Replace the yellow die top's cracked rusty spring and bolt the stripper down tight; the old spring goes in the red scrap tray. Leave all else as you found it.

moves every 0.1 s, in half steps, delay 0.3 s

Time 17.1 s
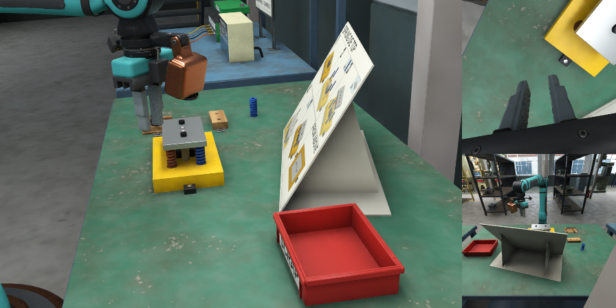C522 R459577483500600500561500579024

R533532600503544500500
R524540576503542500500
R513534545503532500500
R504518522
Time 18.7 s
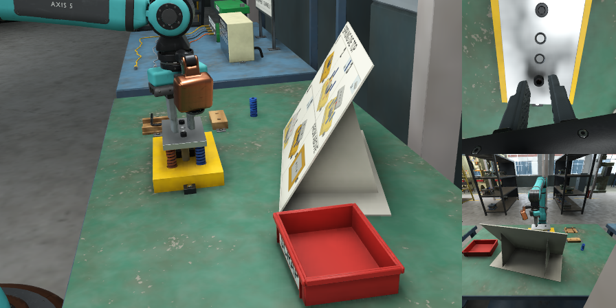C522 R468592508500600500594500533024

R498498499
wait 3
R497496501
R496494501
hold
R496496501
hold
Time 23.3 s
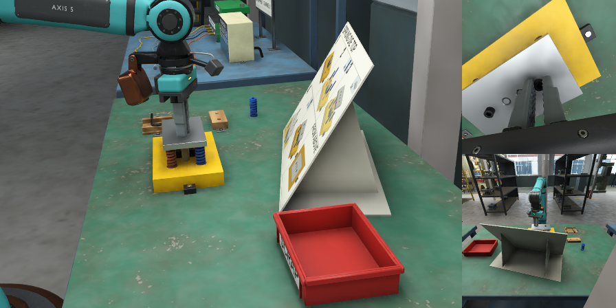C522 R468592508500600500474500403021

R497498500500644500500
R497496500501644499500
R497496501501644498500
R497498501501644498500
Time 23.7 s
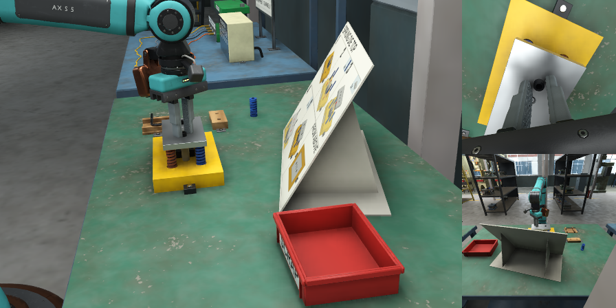C522 R468592508500600500414500449019

R498498500500644500500
R498498500500644500500
R498498501500644500500
R496498500500644500500
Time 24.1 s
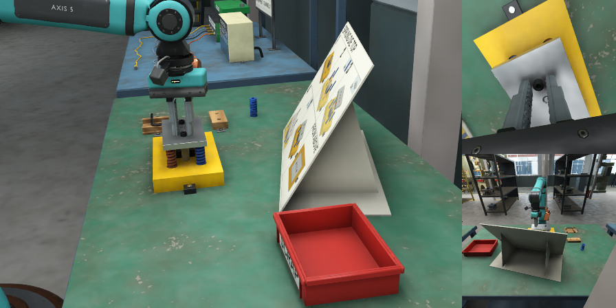C522 R468592508500600500404500529019

R497498500500644500500
R497498500500644500500
R497498501498644499500
R498498501498644500500
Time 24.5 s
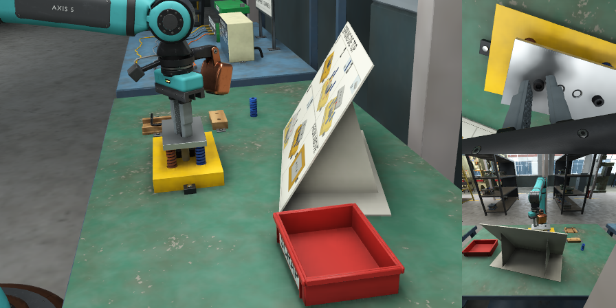C522 R468592508500600500458499591019

R498498500498644500500
R498498500500644500500
R498498501500644500500
R497498502500644500500
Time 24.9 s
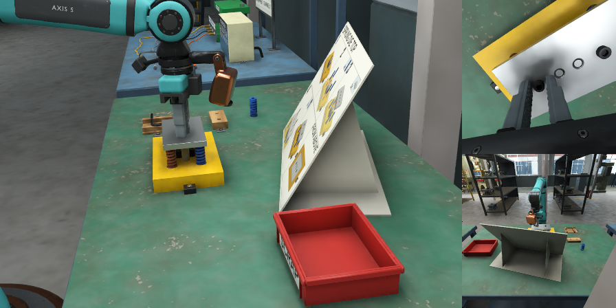C522 R468593508500600500538500592019

R497496500499644499500
R497498501498644499500
R498498499500644500500
R498498502500644500500
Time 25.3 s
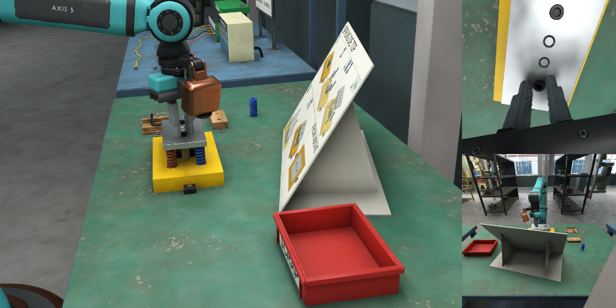C522 R468593508500600500594500534019

R498498500500644500500
R498498501500644500500
R497498499500644500500
R497498500501636502500
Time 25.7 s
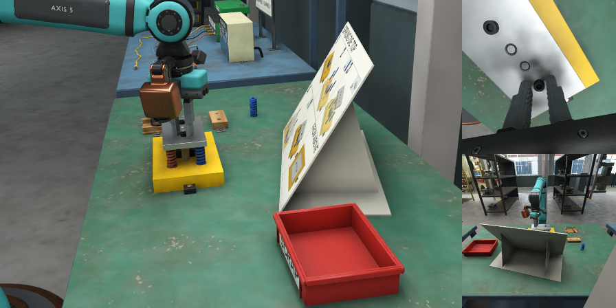C522 R468593508500600500588500453019

R497498500502598501500
hold
R497498501500518500500
hold
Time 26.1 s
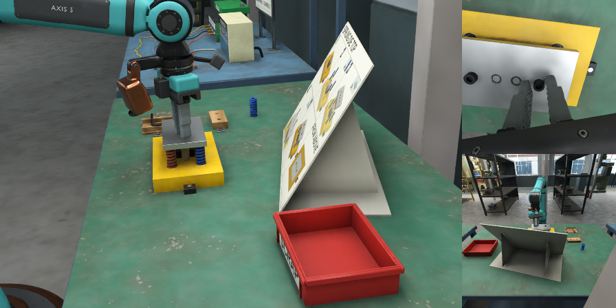C522 R468593508500600500530500405019

hold
hold
R498496500500454500481
R498496500500406500500
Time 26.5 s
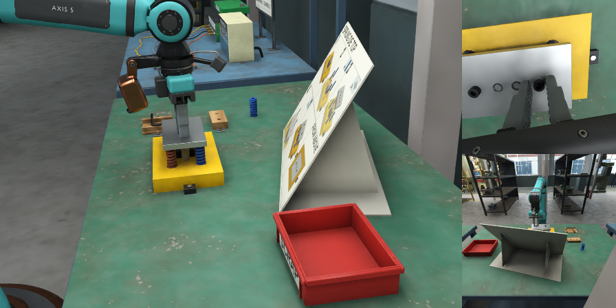C522 R468593508500600500523500403019

R498496499500368500500
R497496501501358498500
R497496500501356498500
R499496501500356500500
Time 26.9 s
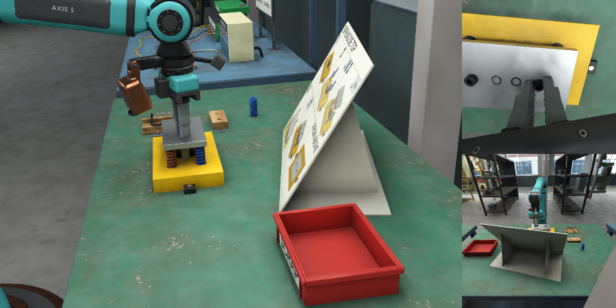C522 R468593508500600500559500419013

R498496501499356498500
R496496501499356498500
R496496502500356498500
R496496502500356498500
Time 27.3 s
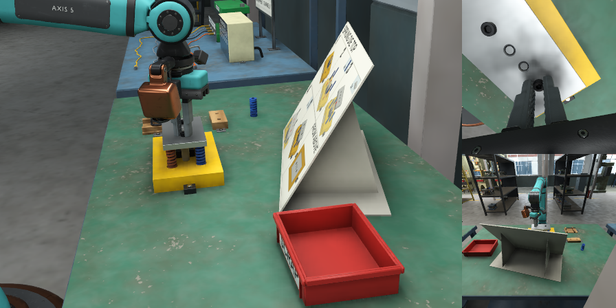C522 R468593508499600500599501489013

R497496501500356500500
R496496502500356500500
R496496502500356500500
R496496501500356500500
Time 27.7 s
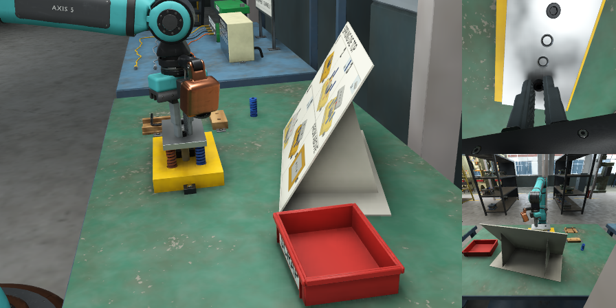C522 R468593508500600500575500566013

R496496502500356500500
R496496501500356500500
R496496500502356502500
R496496501502356502500
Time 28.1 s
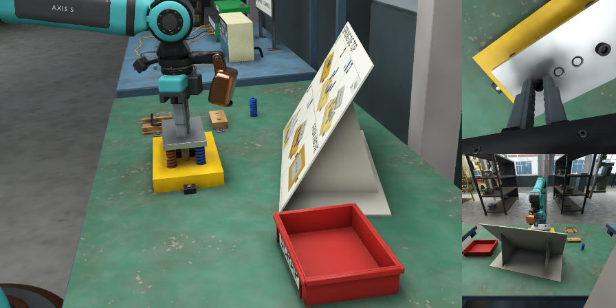C522 R468593508500600499501501600013

R496496500501356503500
R496496499500356500500
R497496500500356500500
R496496500500356500500
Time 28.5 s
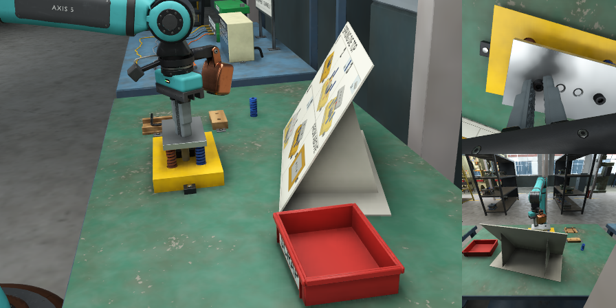C522 R468593508500600500427500568013

R496496499500356500500
R496496501500356500500
R496496500500356500500
R496496499498356499500
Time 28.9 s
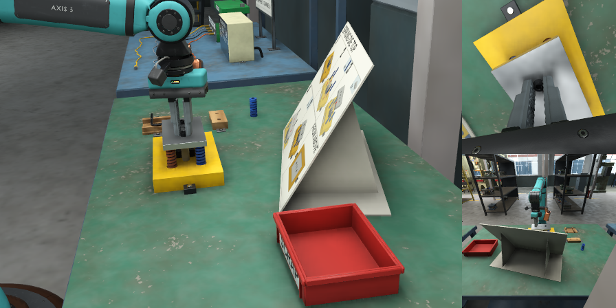C522 R468592508500600500400501492013

R497496501497356501500
R497496500497364500500
R497496500498402501500
hold
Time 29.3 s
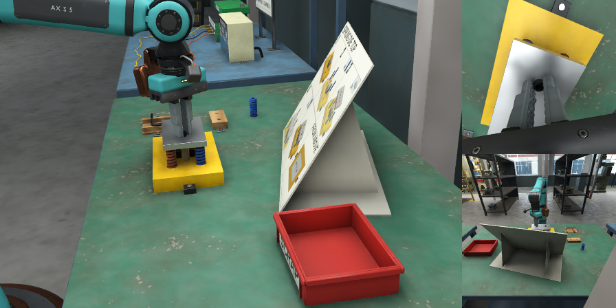C522 R468592508501600501439501421013

R498498501500482500500
hold
hold
hold
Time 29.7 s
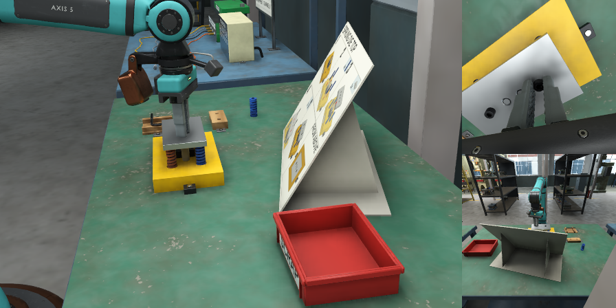C522 R468592508500600500477500403013

R498498500500546500510
R498498500500592500507
R498498501500632500500
R497498499500642500500
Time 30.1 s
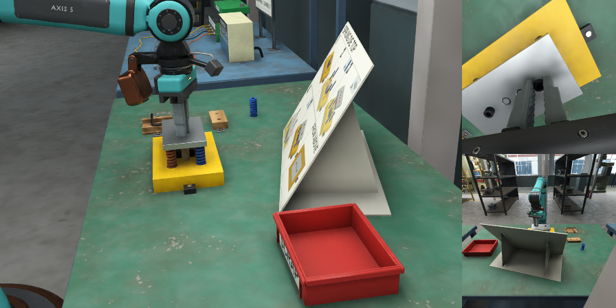C522 R468592508500600500474500403018

R497496500500644500500
R497496500500644500500
R497496501500644500500
R497498501501644498500
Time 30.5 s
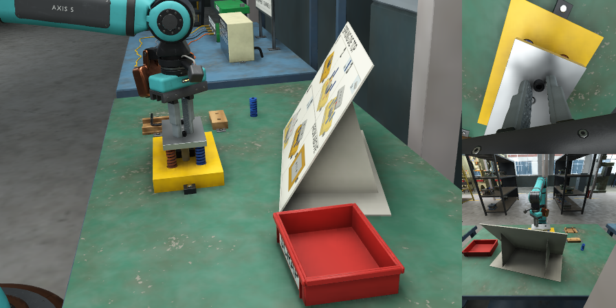C522 R468592508500600500414500449020

R498498500500644498500
R496498500500644498500
R496498501500644500500
R497498502500644500500
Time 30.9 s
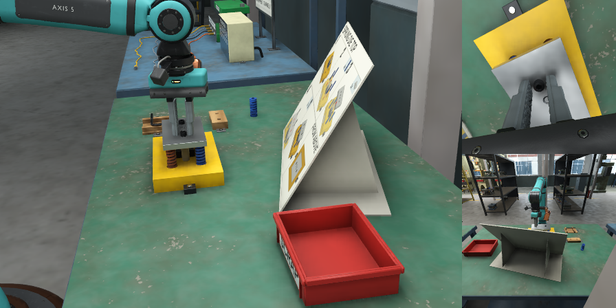C522 R468592508500600500404500529020

R498498501500644500500
R497498500500644500500
R498498499500644500500
R498498500500644500500
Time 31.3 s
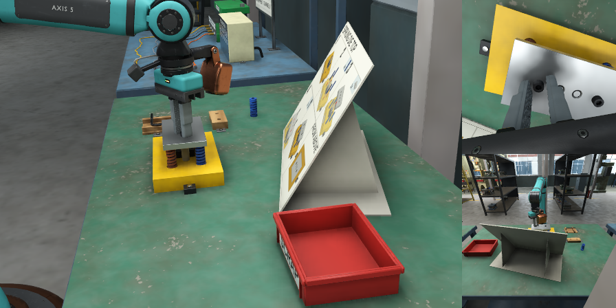C522 R468592508500600500457500590020

R498498500498644500500
R498498500498644498500
R496498502499644498500
R497498502500644500500
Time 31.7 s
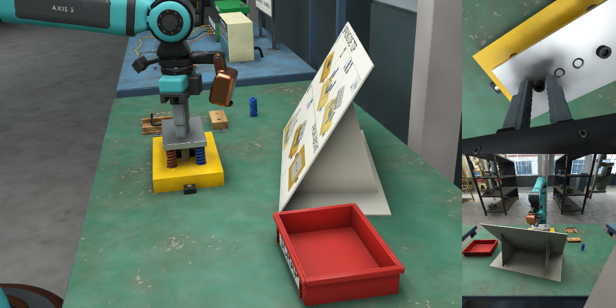C522 R468593508500600501538500592020

R497498500500644500500
R497498501500644500500
R498498499500644500500
R498496502500644500500
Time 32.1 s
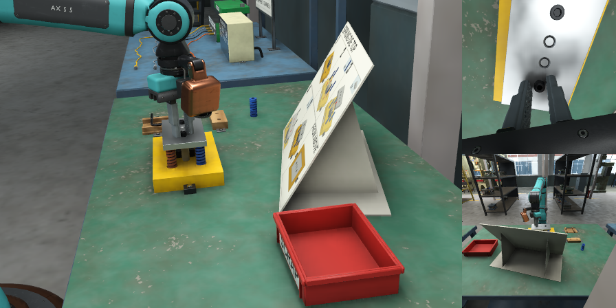C522 R468593508500600500594500534020

R498496500500644500500
R498498501500644500500
R498498501500644500500
R497498500501636502500
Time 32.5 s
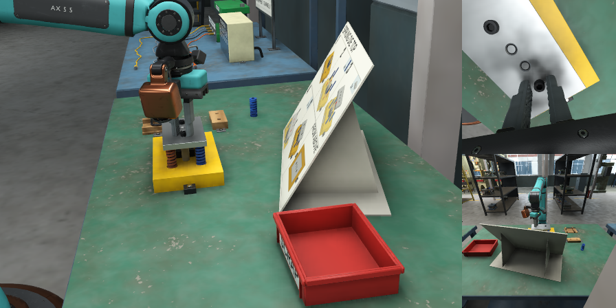C522 R468593508500600500588500453020

R497498500502598501500
hold
R497498501500518500500
hold
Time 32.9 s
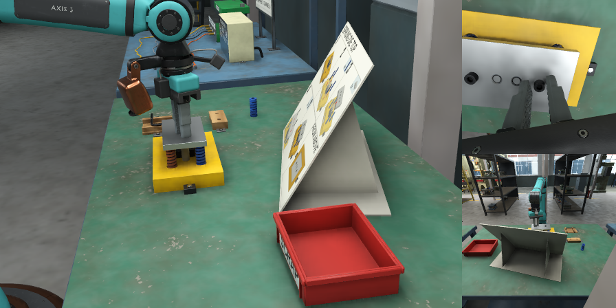C522 R468593508500600500531500405020

hold
hold
R498496500500454500481
R498496500500408500500
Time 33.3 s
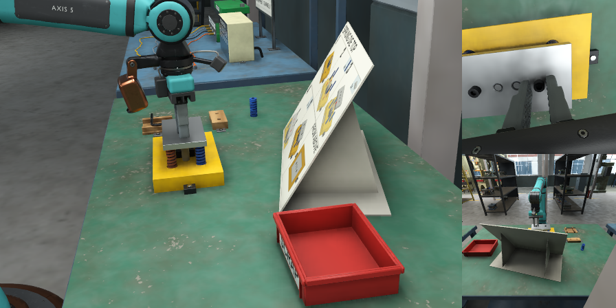C522 R468593508500600500523500403020

R498498499500368500500
R497498501500358500500
R497498500500356500500
R499498501500356500500
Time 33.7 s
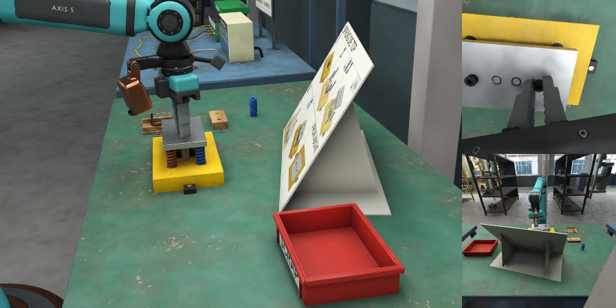C522 R468593508500600500559500419012

R498498501500356500500
R496498501499356498500
R496498500502356498500
R496498502502356498500
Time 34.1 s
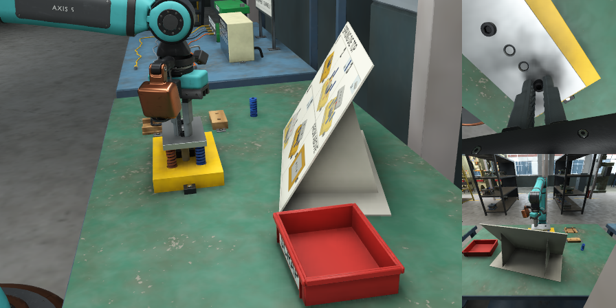C522 R468593508499600500599501489012

R497498501500356500500
R497498501500356500500
R496498502500356500500
R496498501500356500500
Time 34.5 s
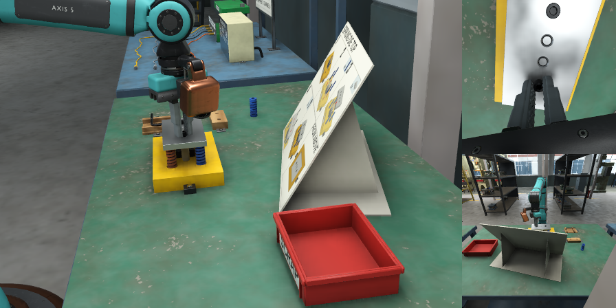C522 R468593508500600500575500566012

R496498502500356500500
R496498501500356500500
R496498500500356500500
R496498501500356500500
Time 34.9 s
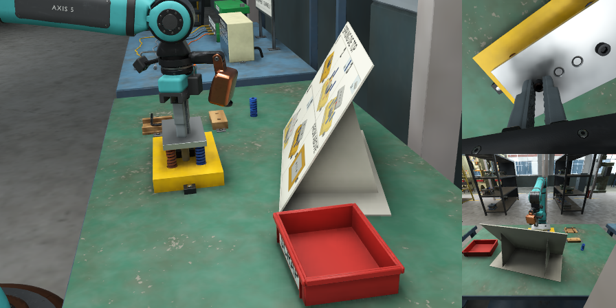C522 R468593508500600500502500600012

R496498500500356500500
R496498499499356502500
R497498500500356503500
R496498500499356503500
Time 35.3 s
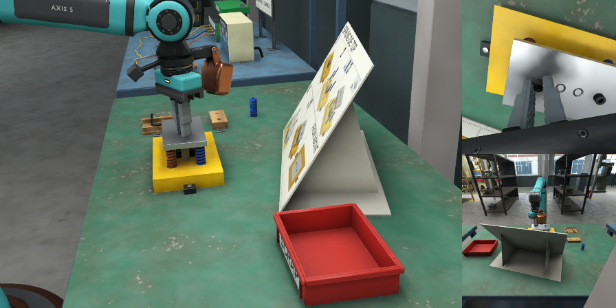C522 R468592508501600500427501568012

R496498499501356502500
R496498501500356500500
R496498500500356500500
R496498499500356500500
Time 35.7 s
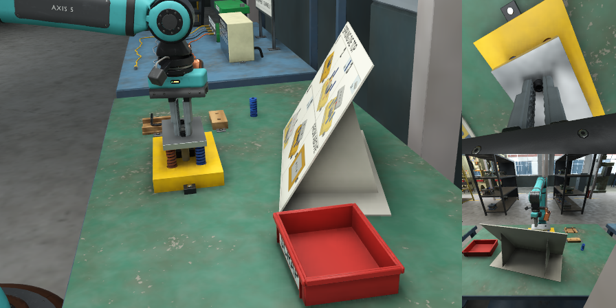C522 R468592508500600500400500492012

R497498501500356500500
R497496500499364502500
R497498500497402500500
R497498499498446501500
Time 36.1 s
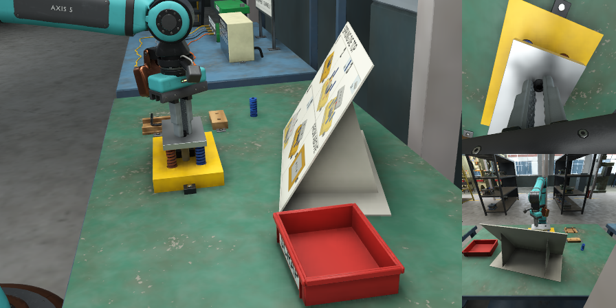C522 R468592508500600501439501421012

hold
R498498500500496500500
hold
hold
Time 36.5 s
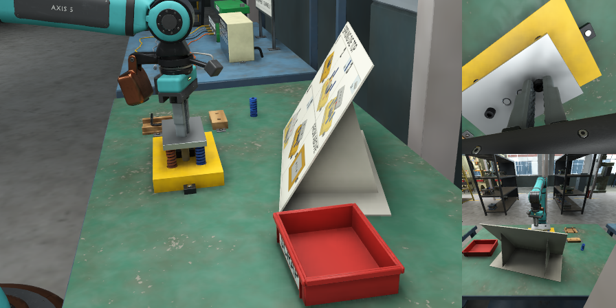C522 R468592508500600500478500402012

R498498500500546500510
R498498500500592500507
R498498501500632500500
R497496499500642500500
R497496500500644500500
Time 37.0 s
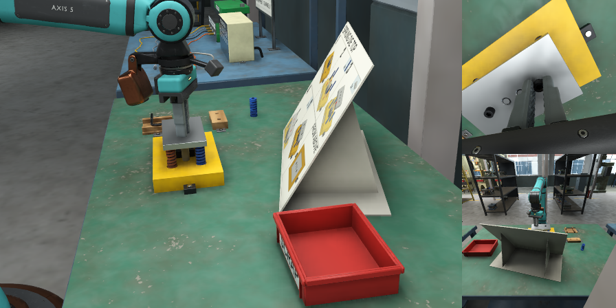C522 R468592508500600500467500405022

R497498500500644500500
R497498501500644500500
R497498501501644498500
R496498502500644498500
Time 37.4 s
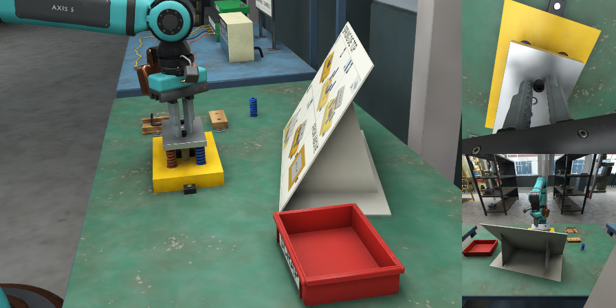C522 R468592508500600500409500458019

R496498500500644498500
R496498501500644500500
R498498501500644500500
R498498501500644500500
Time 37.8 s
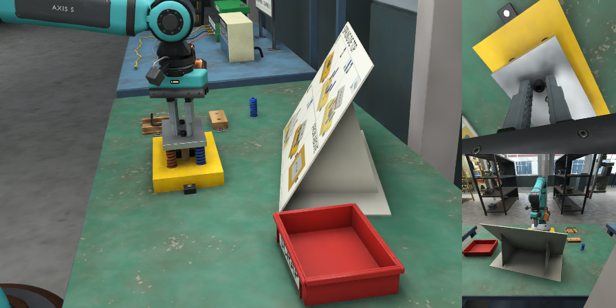C522 R468592508500600500408500539019

R497498500500644500500
R498498499500644500500
R498496500500644500500
R498496500498644500500
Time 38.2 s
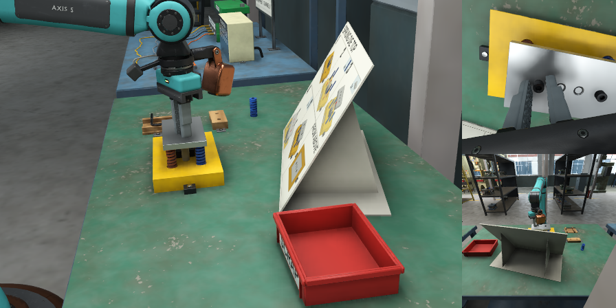C522 R468593508500600500467500594019

R498498500498644500500
R496498502500644500500
R498498501500644500500
R497498500500644500500
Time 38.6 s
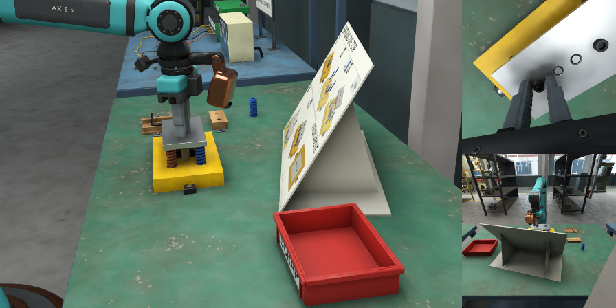C522 R468592508500600500548500588019

R497498501500644500500
R497498501500644500500
R498498502500644500500
R498498500500644500500
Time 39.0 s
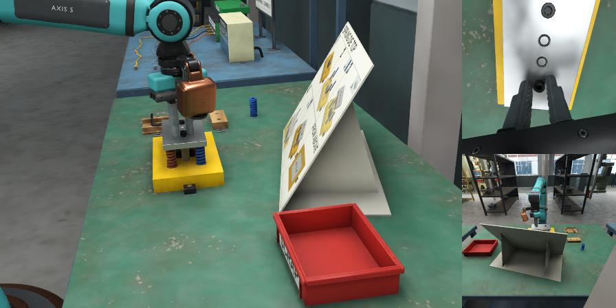C522 R468593508500600501597500524019

R498498501500644500500
R497498499500644500500
R497496500501636502500
R497498500502598501500
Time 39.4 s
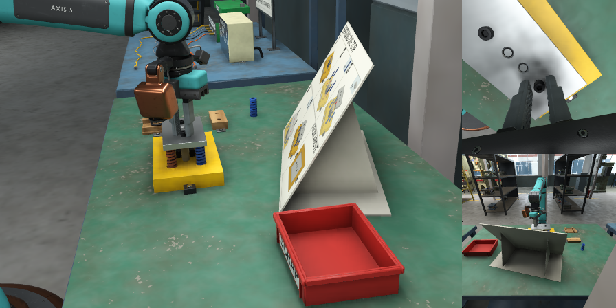C522 R468593508501600500583500444019

R497498501499554502500
R497498501500518500500
hold
hold
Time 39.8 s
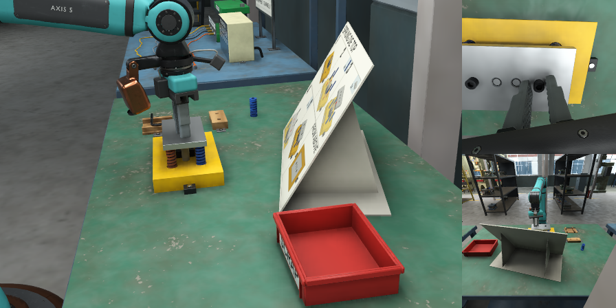C522 R468593508500600500527500404019

hold
R498498500500454500481
R498498500500408500500
R498498501500368500500
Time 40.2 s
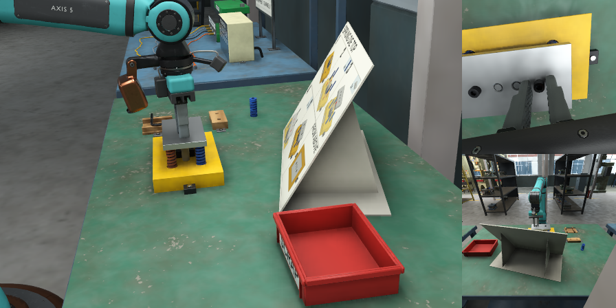C522 R468593508500600500523500403019

R497498501498358499500
R497498500498356499500
R499498501499356499500
R498498501500356500500
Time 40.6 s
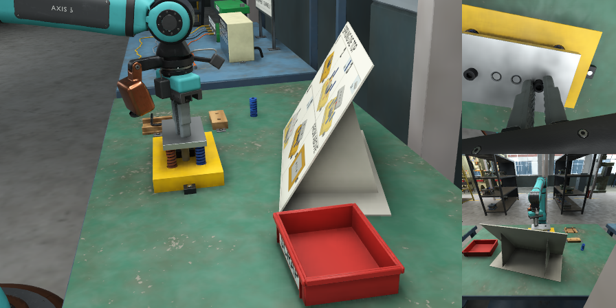C522 R468593508500600500567500426013

R496498501500356500500
R496498500500356500500
R496498502500356498500
R497498501501356498500
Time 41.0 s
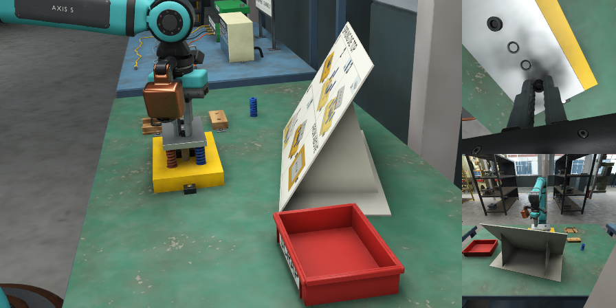C522 R468593508500600500600500499013

R497498501500356500500
R496498502500356500500
R496498501500356500500
R496498502500356500500
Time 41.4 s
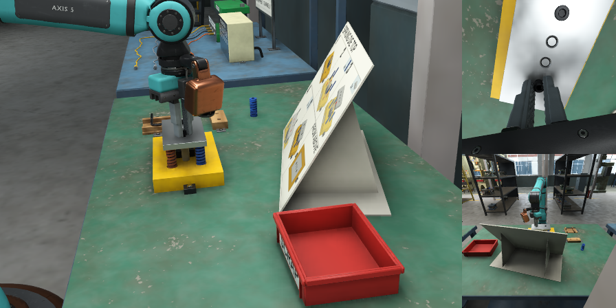C522 R468593508500600500568500574013

R496498501500356500500
R496498500500356500500
R496498501502356500500
R496498500500356500500
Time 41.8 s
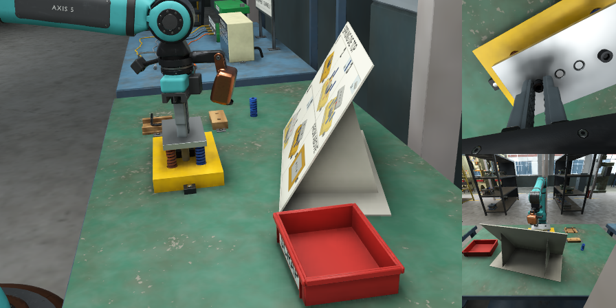C522 R468593508500600500491500600013

R496498499500356500500
R497498500500356500500
R496498500499356503500
R496498499499356503500
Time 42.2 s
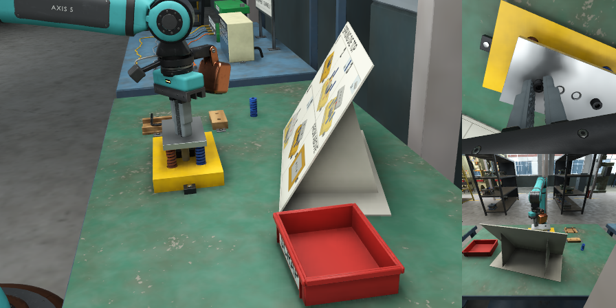C522 R468592508501600500420501560013

R496498501498356502500
R496498500500356500500
R498498499500356500500
R497496501500356500500
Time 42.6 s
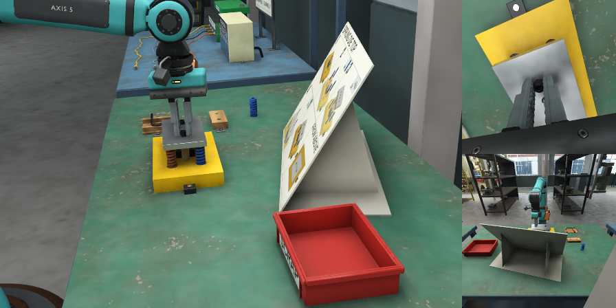C522 R468592508500600500402500482013

R497496500499364502500
R497498500498402501500
R497498499498446501500
hold
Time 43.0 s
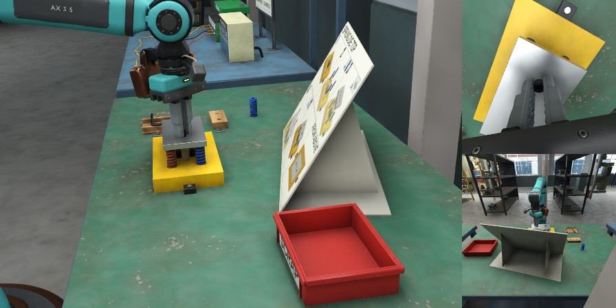C522 R468592508500600501447501415013

hold
hold
hold
R498498500500546500510
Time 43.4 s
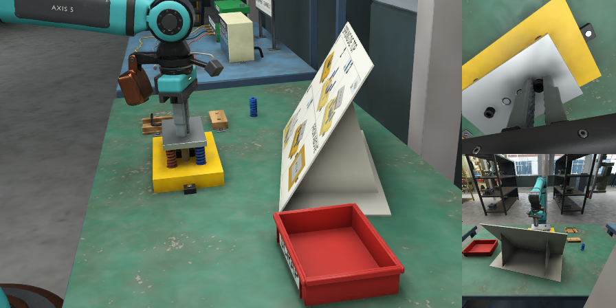C522 R468592508500600500478500402013

R498498500500594500507
R498498501500632500500
R498496501500642500500
R497496500500644500500
